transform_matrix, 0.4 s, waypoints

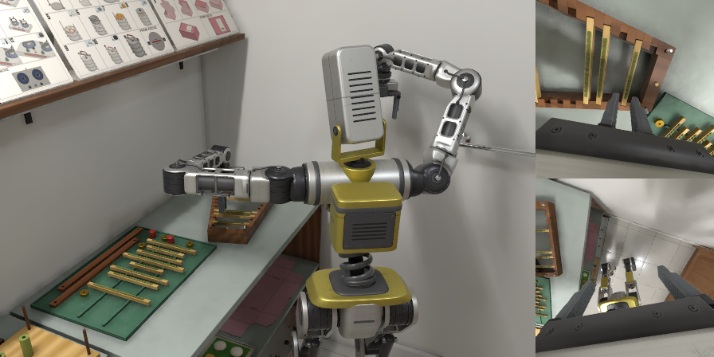R 376 -147 433, 0 0 -100, 0 -100 0, 110. L 375 396 104, 1 0 -100, -97 23 -1, 21. Base. Camera -1227 342 960, 90 -6 -42, -7 -100 -1
right matrix: 1.000 0.000 -0.001 0.376 0.000 -1.000 0.001 -0.147 -0.001 -0.001 -1.000 0.433; gripper: 0.110
left matrix: -0.232 -0.973 0.009 0.375 -0.973 0.232 0.000 0.396 -0.002 -0.008 -1.000 0.104; gripper: 0.021
base: 0.000 0.000 0.000

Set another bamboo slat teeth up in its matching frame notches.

left matrix: -0.312 -0.950 -0.001 0.262 -0.950 0.312 -0.004 0.493 0.004 0.000 -1.000 0.107
